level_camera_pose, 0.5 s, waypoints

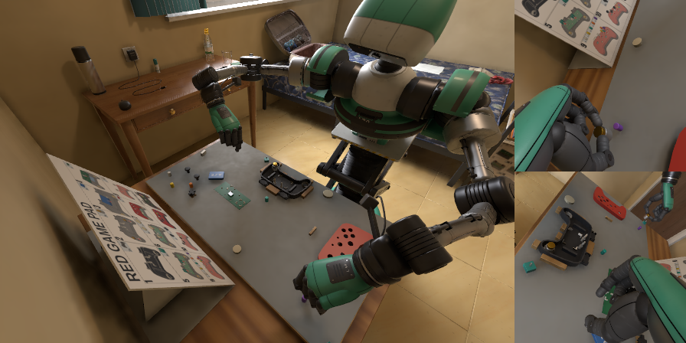R -88 448 634, 0 100 0, 60 0 -80, 16, tips 15 25 125, 15 68 125, 6 44 75, -9 40 66, -22 39 59. L 113 489 181, 0 100 -1, 100 0 3, 5, tips 18 -32 107, 18 -60 109, 7 -44 67, -10 -41 59, -22 -40 53. Base. Camera 564, -1 67 74, 100 2 0
R478612408500600500560500420016t500500500i500500500m500500500r500500500l500500500 L528622295500600499600500503005t500500500i500500500m500500500r500500500l500500500 B500500500

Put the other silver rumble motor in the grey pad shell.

Rm501500500r500500501 L533621343500600500600500503000t500496498i501505498r500500501l500501500
